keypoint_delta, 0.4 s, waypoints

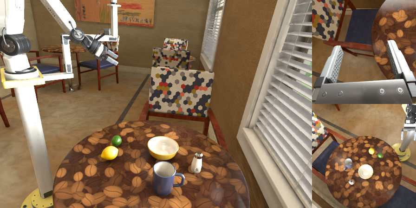R -183 189 911, 81 52 27, 19 20 -96, 68. Camera 1308, 3 41 91, 100 -7 0

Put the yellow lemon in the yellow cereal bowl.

R521592403459548503485522507
